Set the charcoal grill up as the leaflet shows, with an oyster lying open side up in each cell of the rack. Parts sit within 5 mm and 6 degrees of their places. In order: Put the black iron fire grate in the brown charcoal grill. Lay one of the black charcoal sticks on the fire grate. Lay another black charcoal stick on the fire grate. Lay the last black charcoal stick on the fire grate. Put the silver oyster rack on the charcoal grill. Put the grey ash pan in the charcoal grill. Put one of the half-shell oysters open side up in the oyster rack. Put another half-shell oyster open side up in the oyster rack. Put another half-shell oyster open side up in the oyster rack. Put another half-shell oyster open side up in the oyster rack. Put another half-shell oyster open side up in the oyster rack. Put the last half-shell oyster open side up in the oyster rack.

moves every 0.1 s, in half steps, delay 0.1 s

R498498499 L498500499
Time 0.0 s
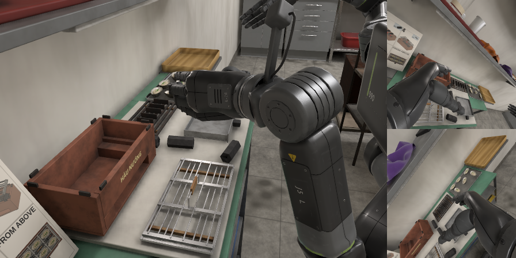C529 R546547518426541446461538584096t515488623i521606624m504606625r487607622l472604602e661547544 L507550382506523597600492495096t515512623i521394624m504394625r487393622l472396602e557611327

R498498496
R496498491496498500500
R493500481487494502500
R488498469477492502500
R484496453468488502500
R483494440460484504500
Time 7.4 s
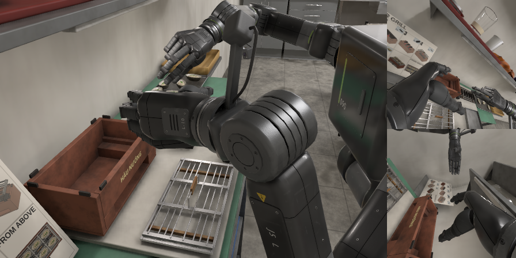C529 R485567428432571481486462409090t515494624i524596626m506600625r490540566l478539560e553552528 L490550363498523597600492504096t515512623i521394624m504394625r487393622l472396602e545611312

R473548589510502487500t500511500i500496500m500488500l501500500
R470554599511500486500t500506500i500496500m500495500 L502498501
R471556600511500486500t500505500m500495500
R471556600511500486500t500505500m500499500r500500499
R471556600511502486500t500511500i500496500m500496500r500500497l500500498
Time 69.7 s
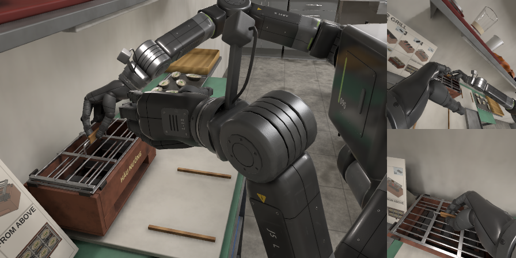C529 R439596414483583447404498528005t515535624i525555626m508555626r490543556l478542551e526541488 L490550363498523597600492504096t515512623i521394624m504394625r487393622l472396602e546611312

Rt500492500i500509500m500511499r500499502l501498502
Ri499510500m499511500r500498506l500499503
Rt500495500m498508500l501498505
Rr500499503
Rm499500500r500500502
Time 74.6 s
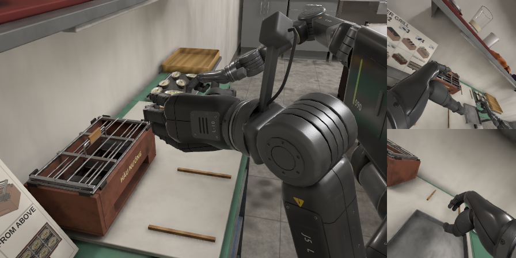C529 R504614499457590493411460523041t515519624i524575625m506575625r490541566l479540559e609559542 L502551361498523597600492504096t515512623i521394624m504394625r487393622l472396602e558611309

B443508501
B448508501
B458506501
B470504501
B485502500
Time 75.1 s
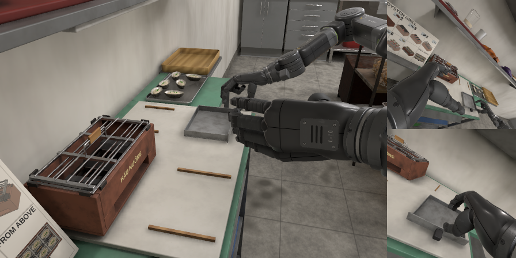C529 R532613492457590493411459522041t515519624i524575625m506575625r490541566l479540559e635559536 L531550354497523597600493505096t515512623i521394624m504394625r487393622l472396602e586611303

hold
hold
hold
hold
hold
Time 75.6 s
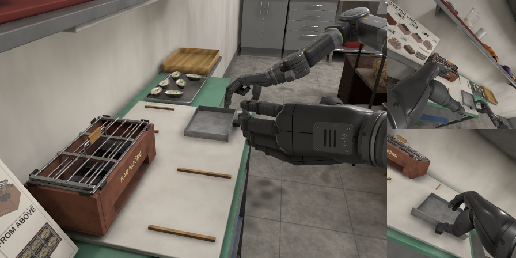C529 R534614492457590493411460522041t515519624i524575625m506575625r490541566l479540559e638559535 L533551354497523597600492505096t515512623i521394624m504394625r487393622l472396602e589611303

hold
hold
hold
hold
hold
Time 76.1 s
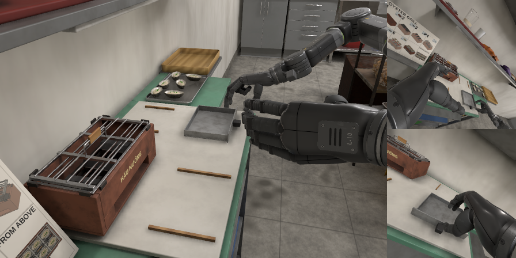C529 R535614492457590493411459522041t515519624i524575625m506575625r490541566l479540559e639559535 L534550354497523597600492505096t515512623i521394624m504394625r487393622l472396602e589611303

R501520498
R500542496
R500558496
R499558497
R500552500
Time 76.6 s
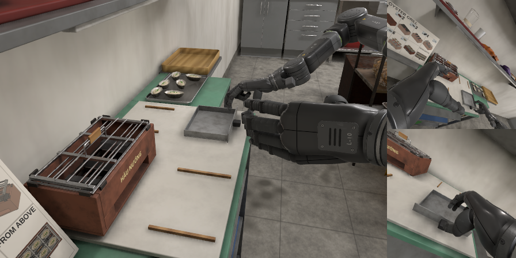C529 R535620491457590493411459522041t515519624i524575625m506575625r490541566l479540559e636559535 L534550354497523597600492505096t515512623i521394624m504394625r487393622l472396602e589611303

R501538498
R501520498
hold
hold
Rt500502500i500497500m500497500
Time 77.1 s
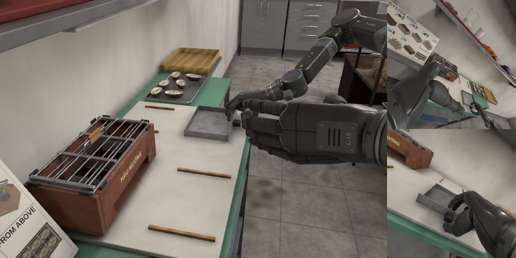C529 R535629491457590493411459522041t515519624i524575625m506575625r490541566l479540559e632561534 L534550354497523597600492505096t515512623i521394624m504394625r487393622l472396602e589611303

Rt500505500i500495500m500495500
Ri500495500m500495500
Ri500495500m500495500
Rt500503500i500495500m500495500
Rt500503500i500499500m500495500
Rm500500499
Rt500507498i499494498m500496498r500500499
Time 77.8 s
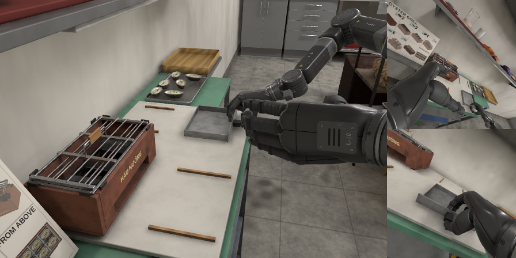C529 R535629491457590493411459522029t515525624i524569626m507569625r490541566l479540559e632561534 L534550354497523597600492505096t515512623i521394624m504394625r487393622l472396602e589611303

Rt501516496i499489498m499491497r500500497l500500498
Rt502524493i498485496m499487495
R501496498t502523493r500500497l500500497
R501482498t502523493i498486496m500487496r500500497
R501466498l501501498
R500452500r500500497l501501498
R501450498t502524492l500501498
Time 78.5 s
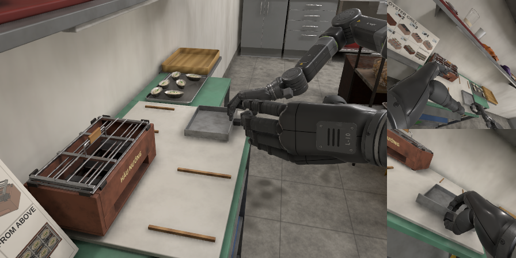C529 R535627491458590493411460522026t515526624i523567625m507566625r490540561l479540556e633560535 L534550354497523597600492505096t515512623i521394624m504394625r487393622l472396602e589611303

R501466498r500501497l500500498
R501482498501500503500
Rr500501498l500501498
hold
hold
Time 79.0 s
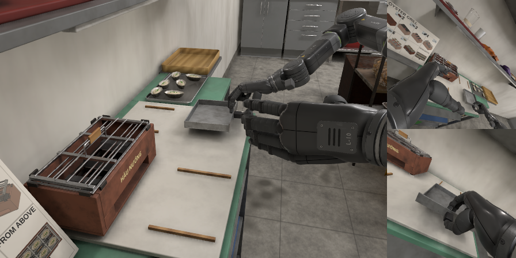C529 R535620491457590493411460522026t516526624i523567626m507566626r490541558l479541553e636560535 L534550354497523597600492505096t515512623i521394624m504394625r487393622l472396602e589611303

R494496475501502503500r500501499l500500499
R485496448
R478498418502504501500
R473498406
R471498395502504501500
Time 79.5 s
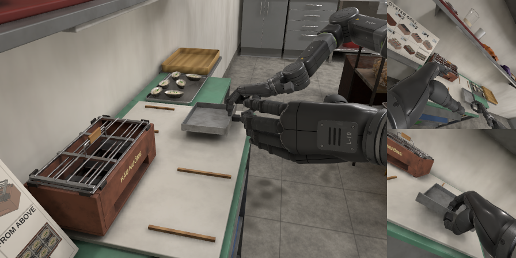C529 R532621483457590494412459524026t516526624i523567626m507566626r490542556l478541551e626559533 L534550354497523597600492505096t515512623i521394624m504394625r487393622l472396602e589611303

R470498397502506501500
R471500398502506501500
R471498398503506502500
R471498398e395506423
R473498396502504501500t500524492m499488494r499501499e402506418
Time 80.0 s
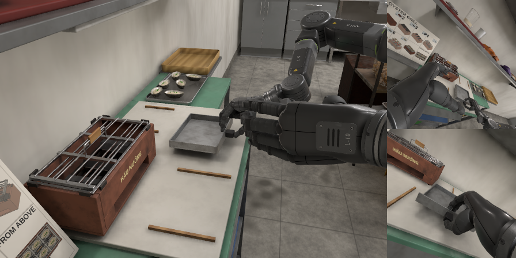C529 R525621458457590497413459527026t516526624i523567626m507566626r490542556l478541551e598561521 L533550354497523597600492505096t515512623i521394624m504394625r487393622l472396602e589611303

R471498398502504501500e411508412
R473498399502506501500e420512408
R474498402501506503500e428510404
R474498402501504503500
R472498401501504503500
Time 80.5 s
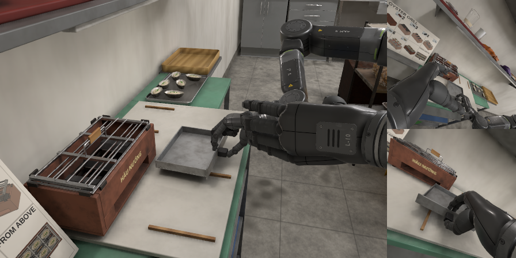C529 R517622433457590499414459531026t515526624i523567626m506566625r490543556l478542551e577563499 L533550353497523597600492505096t515512623i521394624m504394625r487393622l472396602e589611303

R472496401502504501500e454516399
R473498399502506501500e460514393
R472498401e467512393
R472500401502504504500e475514393
R475498407502504504500e483512398
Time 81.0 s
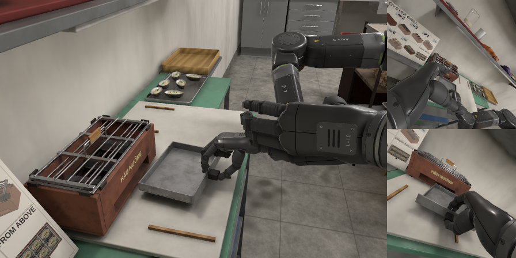C529 R510623408457590502415459534026t514526624i523567626m506566625r490543556l478542551e566567473 L533550353497523597600492505096t515512623i521394624m504394625r487393622l472396602e589611303

R481496425501504503500e490508417
R488496448
R494496475
hold
Rt503523493i499487496
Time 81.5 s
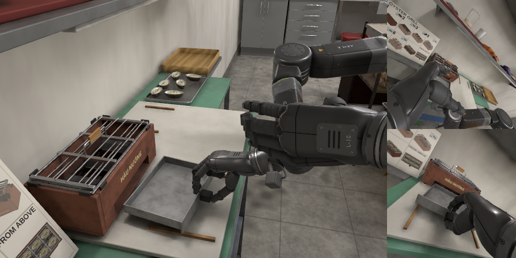C529 R505623391457590504416459536026t514526624i523567626m506567625r490543556l478542551e564569455 L533550353497523597600492505096t515512623i521394624m504394625r487393622l472396602e589611303

hold
R503496499
hold
hold
hold
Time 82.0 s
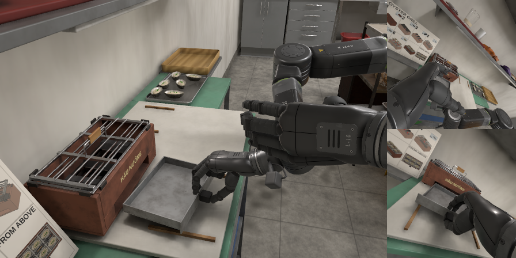C529 R505623391457590503416458535026t515526624i524567626m506566625r490543556l478542551e564569455 L534550353497523597600492505096t515512623i521394624m504394625r487393622l472396602e589611303

hold
hold
R502496504
R504496505
R504494505
hold
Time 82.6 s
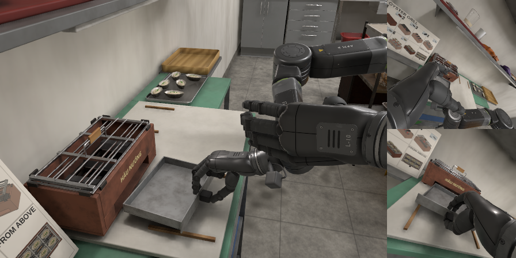C529 R505623391457590503416458535026t515526624i524567626m506566625r490543556l478542551e564569456 L533550353497523597600492505096t515512623i521394624m504394625r487393622l472396602e589611303

hold
hold
R491498506499502502500
R480500509496502502500
R473500509
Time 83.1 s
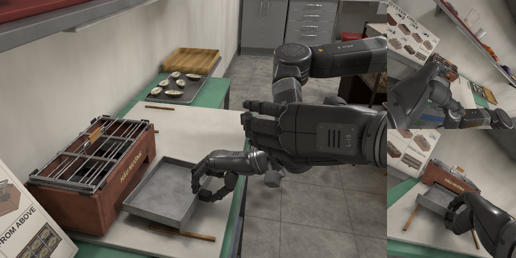C529 R504623392457590503416459536026t515526624i524567626m506566625r490543556l478542551e564569456 L534550353497523597600492505096t515512623i521394624m504394625r487393622l472396602e589611303

R474498508
R472496504499498502500
R471494501499496502500
R472494507499494502500
R477494514501492503500
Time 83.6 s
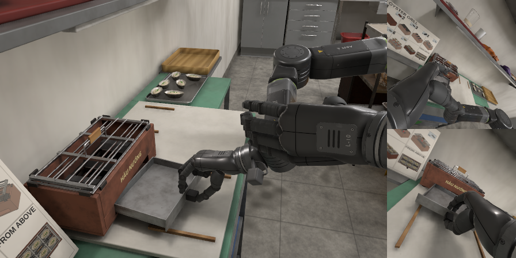C529 R497623392457590501416459536026t515526624i524567626m506566625r490543556l478542551e564570456 L533550353497523597600492505096t515512623i521394624m504394625r487393622l472396602e589611303

R478496520501492503500e500490519
R483496520501492503500
R492496514500494500500
hold
hold
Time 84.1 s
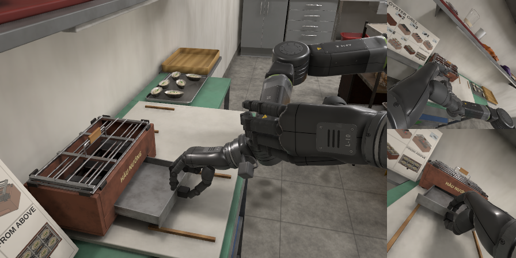C529 R492624396457590498414460531026t515526624i524567626m506566625r490543556l478542551e564569460 L533550353497523597600492505096t515512623i521394624m504394625r487393622l472396602e589611303

R502494501501500503500
hold
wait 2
R486496515499494502500
R469498528499488502500
R449498537499488502500
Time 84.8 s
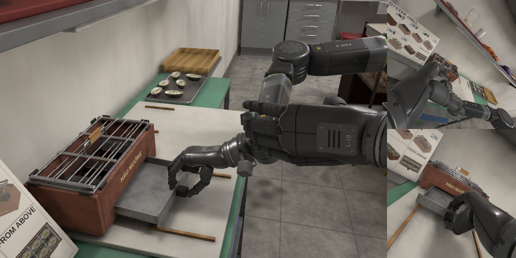C529 R490623397457590497413459529026t515526624i524567626m506566625r490543556l478542551e564568461 L534550353497523597600492505096t515512623i521394624m504394625r487393622l472396602e589611303

R441498534501490503500e500498507
R437498527501494503500e500498493
R437498522501496503500
R450498516
R464498513500500500500t502518495i499490497m499491497
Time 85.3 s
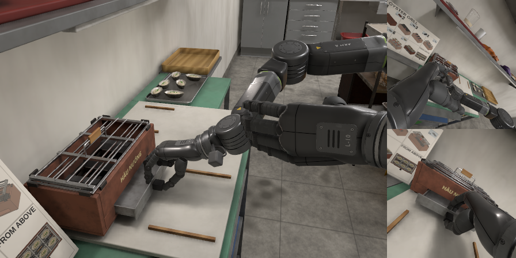C529 R475624403457590495412459523026t515526624i524567626m506566625r490543556l478542551e564569462 L533551353497523597600492505096t515512623i521394624m504394625r487393622l472396602e589611303

R481498507t501506499i500497499m500497499
R493496503499500502500t500499500i500501500m500501500
Rt500499500i500501500m500501500
Rt500499500i500502500m500502500
Rt500499500i500502500m500503500
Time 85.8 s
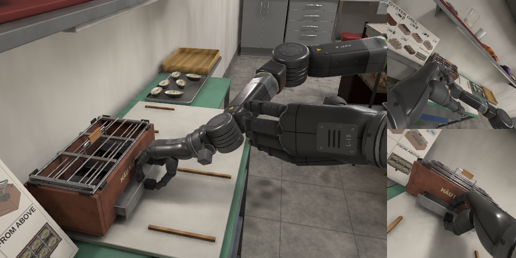C529 R471624404457590494412459523030t515523624i524569626m506568626r490543556l478542551e564570460 L534550353497523597600492505096t515512623i521394624m504394625r487393622l472396602e589611303

Rt500498500i500503500m500503500
hold
hold
Ri500501500m500501500r500499502l500499501
R503494502r500498506l501498505
R503476502r500499504l501499504
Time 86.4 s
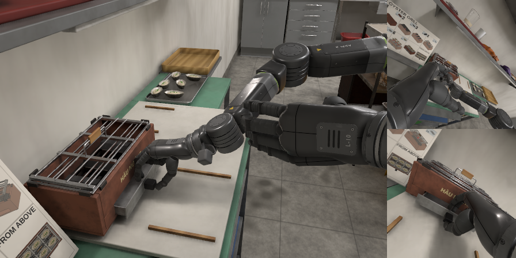C529 R471624405457590494412459523035t515521624i524572626m506571626r490543556l478541551e564570460 L533550353497523597600492505096t515512623i521394624m504394625r487393622l472396602e589611303

R506458501t500501500m500501500r501497504l501499503
R532462494r501498504l500500502e500472519
R560482487500498500500e502480527
R580502484498498499500r500500502l500500502e504492531
R580518484498498499500r500500502e504506524
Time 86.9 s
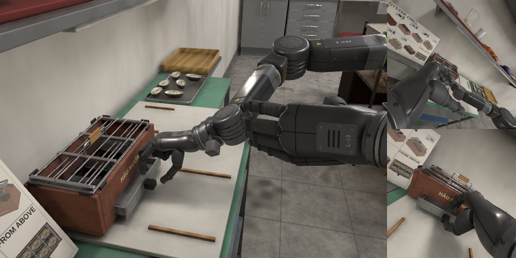C529 R476618403457590494412459523036t515522624i524572626m506572626r491539564l478540556e564565464 L534550353497523597600492505096t515512623i521394624m504394625r487393622l472396602e589611303

R558536489r499501501l500500502e504520512
R526550495r499501501e502530497
R490542505r500501501e500524488
R468522511l501500501
R454506514
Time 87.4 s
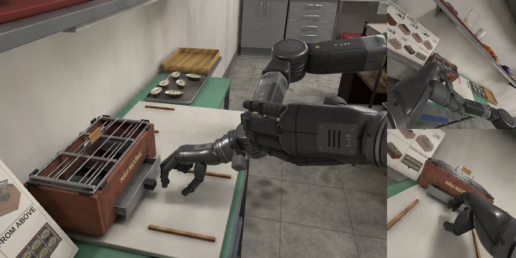C529 R487627401457590493411460522036t515522624i524572626m506572626r490540565l478540559e565569466 L534550353497523597600492505096t515512623i521394624m504394625r487393622l472396602e589611303

R455498512
R461498514
R469498512
R484498507m500501500
hold
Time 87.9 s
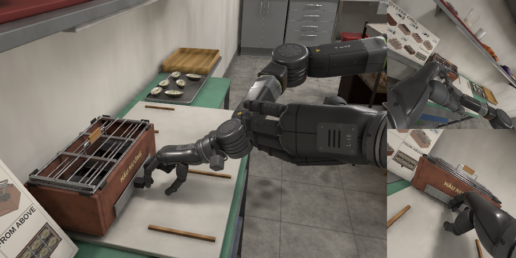C529 R476628404457590493411460522035t515522624i524572626m506571625r490540566l479540559e565571463 L534550353497523597600492505096t515512623i521394624m504394625r487393622l472396602e589611303

hold
Rm500505501
Rm500506501
Rm501507502
Rm501508502
hold
Rm500508502
R510492504m500509502
R528482503e501482522
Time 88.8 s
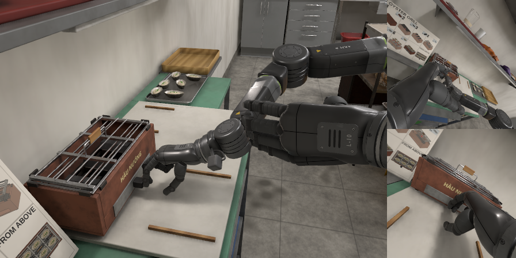C529 R476628404457590493411459522034t515522624i524572626m506570625r490540566l479540559e565571462 L534550353497523597600492505096t515512623i521394624m504394625r487393622l472396602e589611303

R547474522501498498500t500495500i500505500m500513501e504472547
R563474551502498497500t500489500i500510500m500509499e510468572
R568478580506498494500t500484500i500515500m500510499
R570482595506498494500t500482500i500517500m500511499
R568484599507498493500t500482500i500518500m500514500e537472600
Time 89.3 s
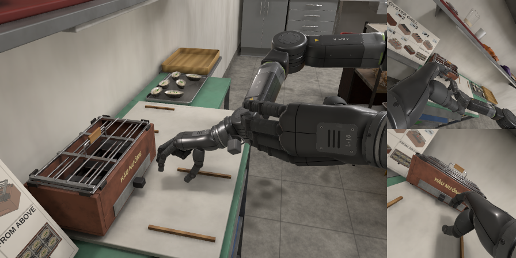C529 R488623414459591495410461520062t515509624i524585626m506587625r490540566l479540559e566566476 L534550353497523597600492505096t515512623i521394624m504394625r487393622l472396602e589611303

R567484598507498493500t500487500m500511500e543470597
R567484598507498493500e550470594
R568484599505498491500e559474595
R568484599505498491500e565476589
R568484599506498494500e571478584
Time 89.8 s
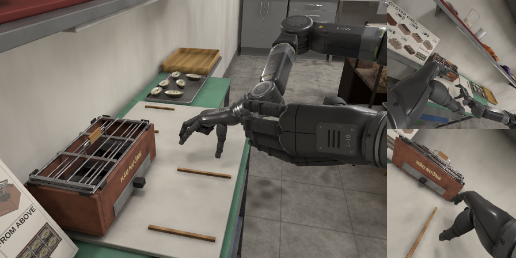C529 R504619438464593499408465517091t515493624i524600626m507600625r490540566l479540559e577559500 L534550353497523597600492505096t515512623i521394624m504394625r487393622l472396602e589611303

R567486598506498494500e577478581
R567486598507498493500
R566484595507498493500
R567484598507500493500
R566484595506498494500
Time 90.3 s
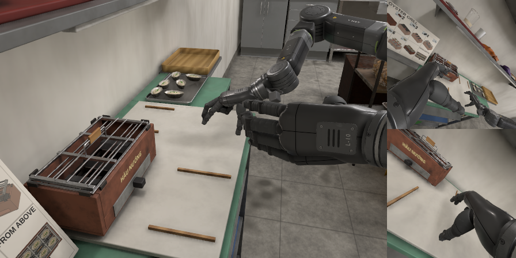C529 R521616462469595504406469513091t515493624i524600626m507600625r490540566l479540559e597555520 L534550353497523597600492505096t515512623i521394624m504394625r487393622l472396602e589611303

R566484595506498494500
R566484595506498494500
R566484595507498493500
R566486595507498493500
R564486594507498493500
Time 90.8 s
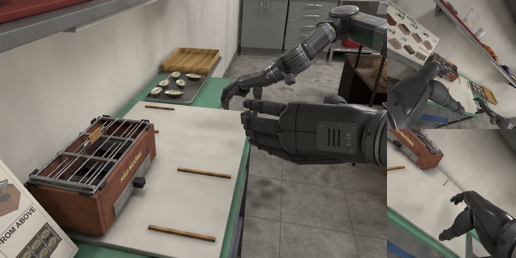C529 R537613486474596508404473510091t515493624i524600626m507600625r490540566l479540559e626556533 L534550354497523597600492505096t515512623i521394624m504394625r487393622l472396602e589611303

R565484597506500494500
R564484594506498494500
R564486594506498494500e614540486
R565486597507498493500
R566484595507498493500
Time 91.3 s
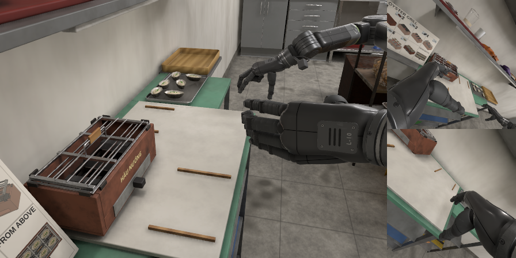C529 R553610510478597513403477508091t515493624i524600626m507600625r490540566l479540559e656563535 L534550354497523597600492505096t515512623i521394624m504394625r487393622l472396602e589611303

R566484595507498493500
R564486594507498493500e571518473
R563486595507498493500e563516473
R562486594507498493500e555512475
R563484595507498493500e544506478
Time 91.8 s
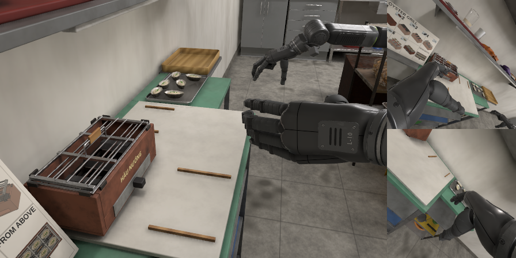C529 R569606534483597517402482505091t515493624i524600626m507600625r490540566l479540559e677570528 L534550354497523597600492505096t515512623i521394624m504394625r487393622l472396602e589611303

R563484595507498493500e536510480
R563484595506498494500
R563486595506498494500
R564486594507498493500
R563484593507498493500e511504493
